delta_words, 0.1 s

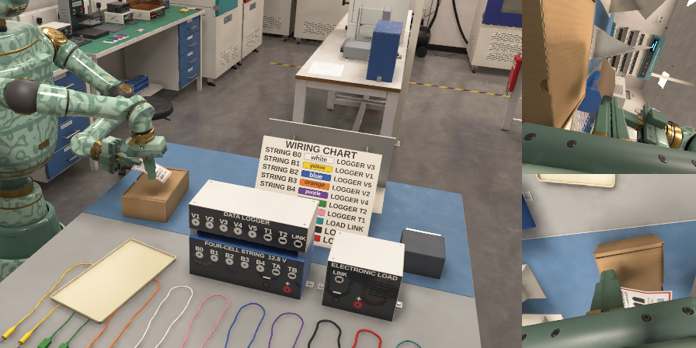R -291 729 1355, 13 99 7, -98 12 18, 0. L -358 747 1457, 93 11 -35, 10 -99 -3, 0. Base. Camera 893, 2 46 89, 100 -5 0

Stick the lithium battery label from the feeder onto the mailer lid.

R right 4 down 7 away 15 L right 5 down 11 tipaway 0 close 1 B500500500
